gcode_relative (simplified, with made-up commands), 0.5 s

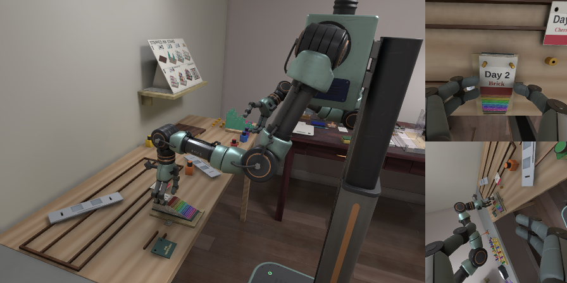R 332 -74 251, 35 79 -50, -30 -41 -86, 67, tips 0 -43 142, 12 41 143, -12 41 143. L 472 313 53, -2 -1 -100, 9 -100 1, 53, tips 0 37 135, 12 -34 133, -12 -34 133. Base. Camera -8 975 615, 40 -83 -39, -89 -45 5

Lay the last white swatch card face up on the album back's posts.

T1 G91 G1 X0.0 Y0.0 Z0.0 A0.0 B0.0 C0.0 S66.9
T2 G91 G1 X0.1 Y-1.6 Z5.3 A0.4 B-0.6 C0.0 S67.4
T2 M100 (thumb) 0.0 5.4 5.4
T2 M100 (index) 0.0 -5.5 8.9
T2 M100 (middle) 0.0 -6.5 8.2
